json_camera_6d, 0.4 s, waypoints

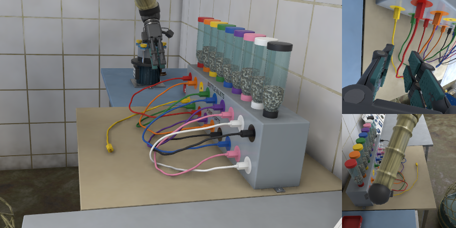R -49 -200 1591, 17 96 -23, 11 -25 -96, 30. Base. Camera 503, 5 -95 -32
{"arm": {"position": [-0.049, -0.200, 1.591], "rotation": [0.981, -0.134, 0.143, 0.106, -0.251, -0.962], "gripper": 0.030}, "base": [0.000, 0.000, 0.000]}

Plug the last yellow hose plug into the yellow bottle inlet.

{"arm": {"position": [-0.082, -0.159, 1.492], "rotation": [0.975, -0.072, -0.209, -0.217, -0.133, -0.967], "gripper": 0.030}, "base": [0.000, 0.000, 0.000]}
